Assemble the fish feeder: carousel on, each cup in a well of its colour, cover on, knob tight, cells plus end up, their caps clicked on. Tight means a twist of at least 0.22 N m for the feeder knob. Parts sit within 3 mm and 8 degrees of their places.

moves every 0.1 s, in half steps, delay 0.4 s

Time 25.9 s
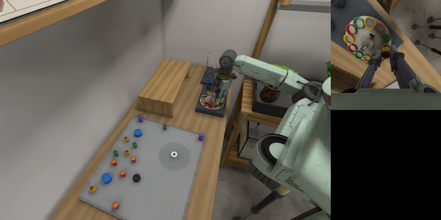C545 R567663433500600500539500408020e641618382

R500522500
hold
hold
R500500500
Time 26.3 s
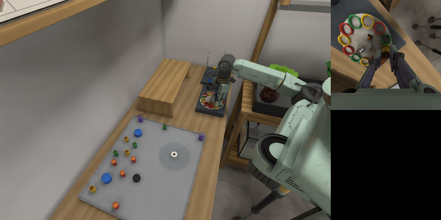C545 R567669433500600500539500408020e641621383

hold
R500500500500500500510
hold
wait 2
R500498500
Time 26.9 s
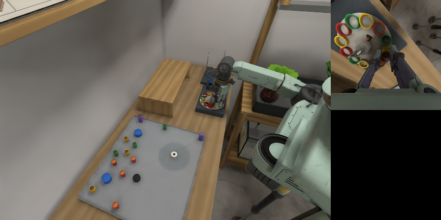C545 R567671433500600500539500408020e641621383

R500486500
R496470497
R477454491500498500500
R454450481500496500506
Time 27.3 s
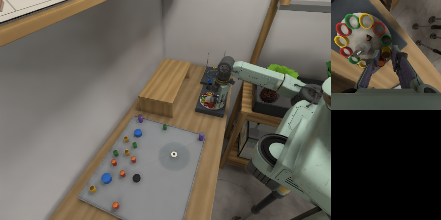C545 R567671433500600500539500408030e641621383

R420458468500496500500
R393474456500496500500
R374488448498494500500e424480548
R374496448498492500500e416486549
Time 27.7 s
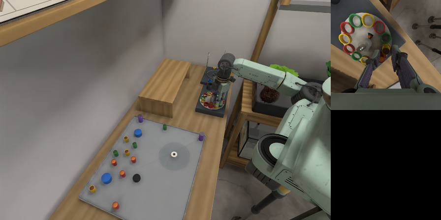C545 R565666432500600500540500408030e640618383

R374500448500492500500e411488546
R376500450500494502500
R374500448500494502500
R376502450500494502500
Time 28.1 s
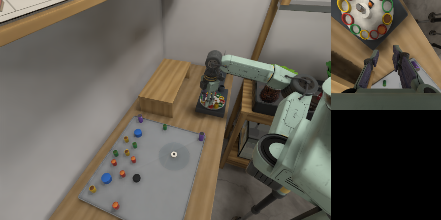C545 R545659423500600500543500410036e628612390

R378512450500494500500
R382526453500494502500
R404548462500494502500
R431564472500494502500e437532517
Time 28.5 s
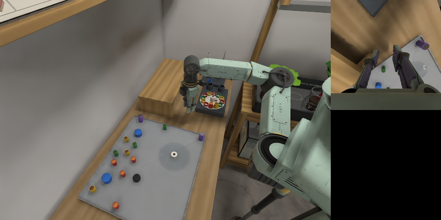C545 R519659412500600500547500412036e608609398

R462562484e466532513
R484544496e491524509
R498524500
hold
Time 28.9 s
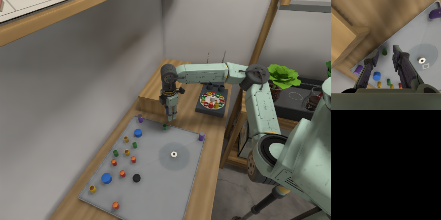C545 R494666401501600500551499414036e583611403

hold
hold
R500508500
R500518500
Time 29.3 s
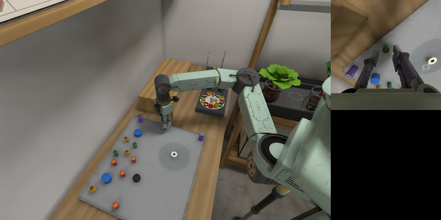C545 R491674400500600500552500415036e581614404

R500528502
R500530502
R500524500
R500516500500498500480
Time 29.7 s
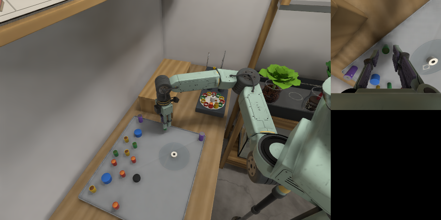C545 R491675400500600500552500415036e581614404

hold
R500502500500500500500
hold
hold
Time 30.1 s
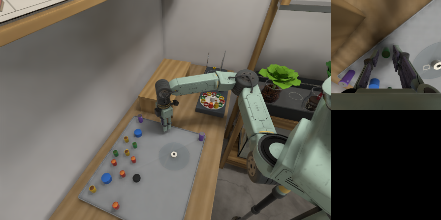C545 R491681400500600500553500415036e581617405

hold
R500498500
R500484500500500500495
R500466500
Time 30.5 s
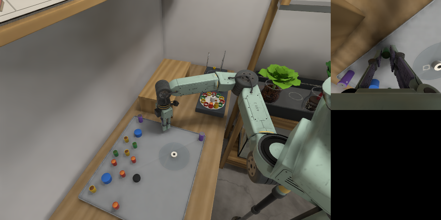C545 R491681400500600500553500415020e581617405

R508438503500498500500
R519414509
R548406519500496500500
R576414531500496500500e569472484
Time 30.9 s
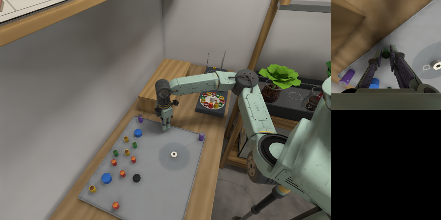C545 R491678400500600500553500415020e581615405

R603442543500494500500e593492483
R618468549500494498500e604504481
R626488552498494498500
R628498553498494498500
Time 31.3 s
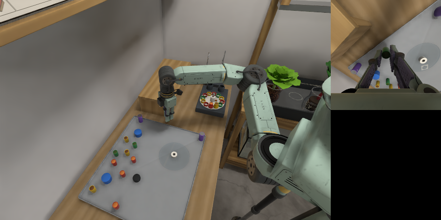C545 R500660404499600500555501416020e590608402

R628502553500494498500
R624502550500494498500
R626500552500494498500
R626502552500494498500e578528461
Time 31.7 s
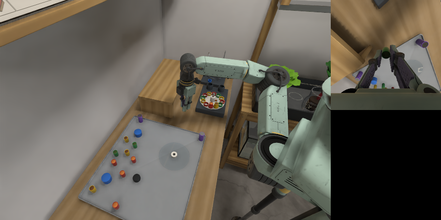C545 R521656413499600500558500418020e606609399

R622506552500494500500e570528460
R616510549500494500500e562500450
R601516541500496498500e549490453
R578522531500496498500
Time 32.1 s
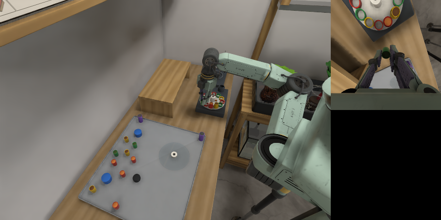C545 R550656426500600500562500421020e631615389

R544528518
R521528509
hold
R500506500
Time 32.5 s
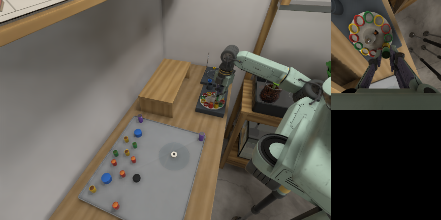C545 R571659434500600500565500424020e642616380

hold
hold
R500512500
R500524500
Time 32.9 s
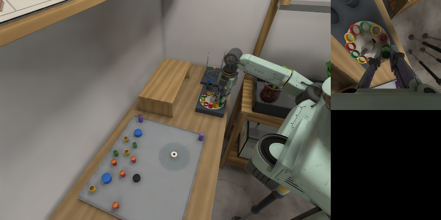C545 R574662436500600500565500424020e643618380

R500532500
R500530500
R498526500
R500520500
R500512500
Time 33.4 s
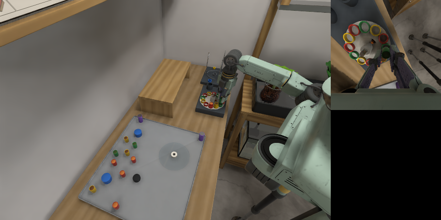C545 R574666436500600500565500424020e644620380

hold
hold
R500500500500500500510
hold
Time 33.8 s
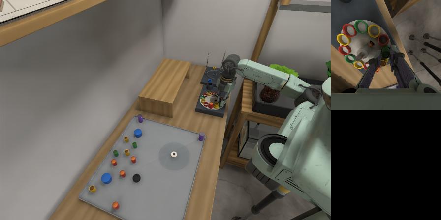C545 R574671436500600500565500424020e644622380

hold
hold
R500498500
R500484500
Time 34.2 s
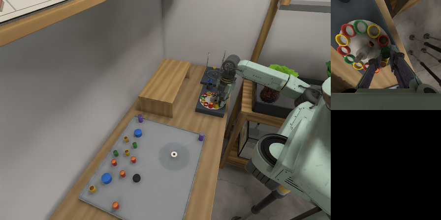C545 R574671436500600500565500424023e644622380

R496470497500496500500
R474464482500488500500
R449464464500482500506
R419474446500476500500
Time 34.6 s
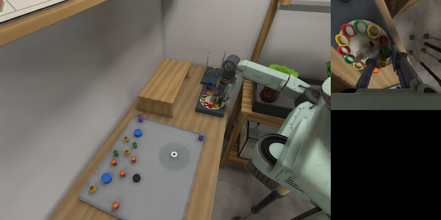C545 R574671436500600500565500424030e644621380

R397486431500472500500
R386496423500468500500
R384498421500464500500e437490545
R384498421500462500500e428496550
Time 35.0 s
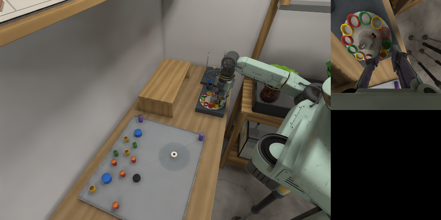C545 R569664432500600500570500429030e642618381

R384500423500462502500
R384502423498460502500
R384500421498460500500
R384500421500458500500
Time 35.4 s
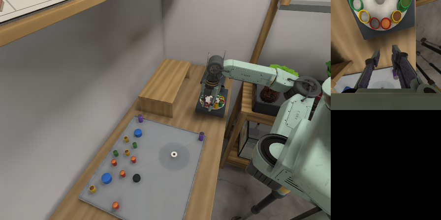C545 R547662417500600500584500446033e631615388

R386500423500458502500
R382500420498458502500e377500527
R384500423500458502500e372502518
R386500423500460502500
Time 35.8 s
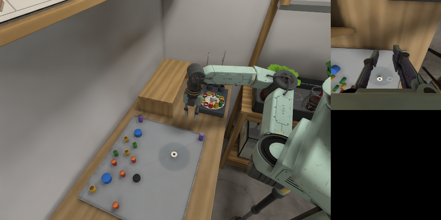C545 R520662398501600500597499475036e606611400

R386500423500460502500
R386500425500462502500
R382502422500462502500
R384506423500466502500
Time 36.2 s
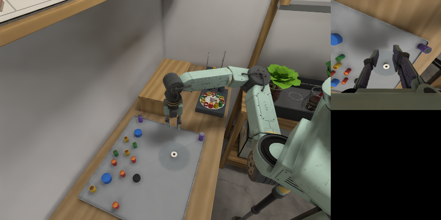C545 R496662382501600500600499506036e579611403

R388514425500468502500
R400532435500470502500
R421548448500474502500e417536470
R456550471500482502500
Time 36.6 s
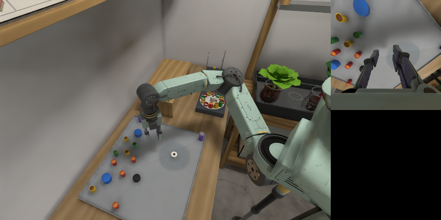C545 R475662367501600500595499530036e559610400

R479544489500490502500
R496526501499496504500
hold
hold
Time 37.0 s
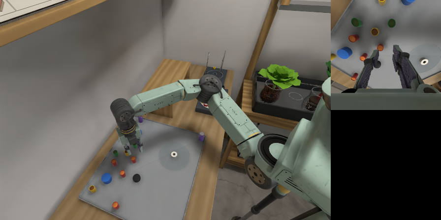C545 R455668353501600500587499549036e536614391

hold
R502508500
R504518499
R504528499
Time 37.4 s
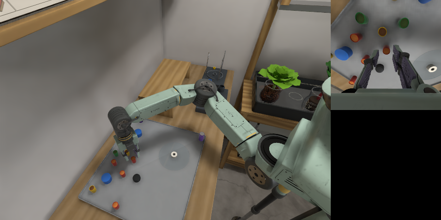C545 R453674351500600500584500554036e534618391

R500530498
R500526500
R500516500500500500480
R500506500
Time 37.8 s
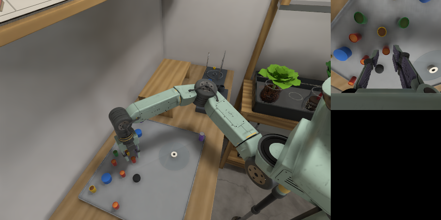C545 R453677351500600500584500554036e534619392

hold
hold
hold
hold
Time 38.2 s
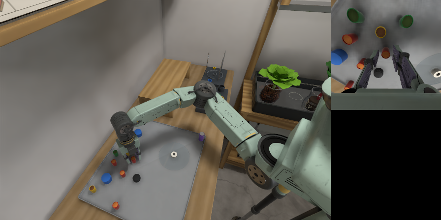C545 R453681351500600500584500554033e534621392

R500498500
R500484500500500500495
R502462502
R509432507500506498500
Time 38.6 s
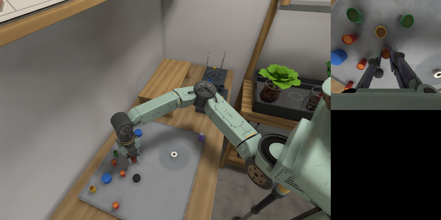C545 R453681351500600500584500554020e534621392

R520410513500512498500
R546406533500516500500
R575416553500516500500
R599444571500518500500e604476537
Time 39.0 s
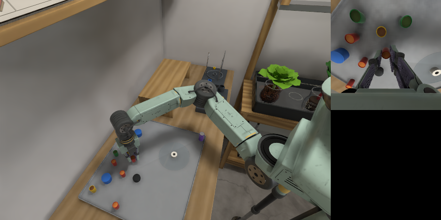C545 R454676351500600500584500554020e535617392

R610472578500520498500e620492539
R616492581498522498500e626502536
R616500581498522498500e628506526
R617500584500524498500e631508517
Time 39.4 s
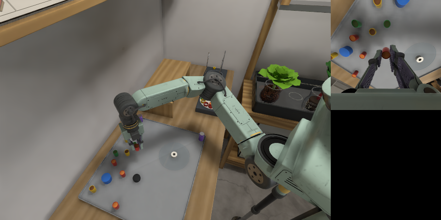C545 R465658359499600500590501544020e550609396

R617502584500524498500e628512506
R616502581500524498500e626514498
R616502581498524498500
R616502581498526498500
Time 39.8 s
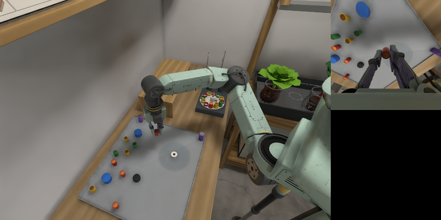C545 R488656376499600500596501529020e578610403

R617502584500526498500
R615500583500526498500
R617500584500524498500
R616502581500524498500e592492449
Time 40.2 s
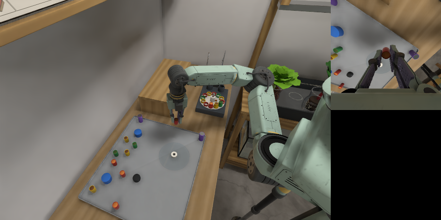C545 R512656393499600500599501512020e603613401

R616502581502524498500e580488447
R616500581502522498500e569500453
R614500581500520500500
R613504583500520500500
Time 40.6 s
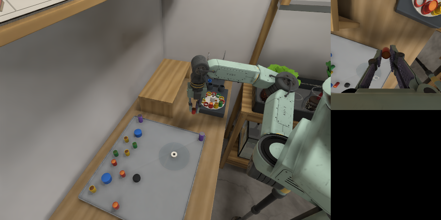C545 R535656411500600500600500495020e624615393

R610508578500520498500
R595516568500518498500e529492470
R573524553502514498500e520484475
R546528533502510498500
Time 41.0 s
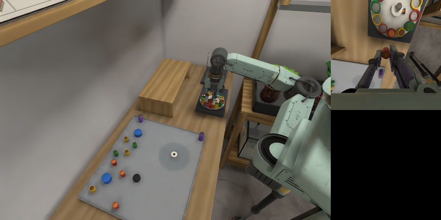C545 R559656428499600499598501479020e637616385

R520526515502506500500
R505518505
hold
R498500500
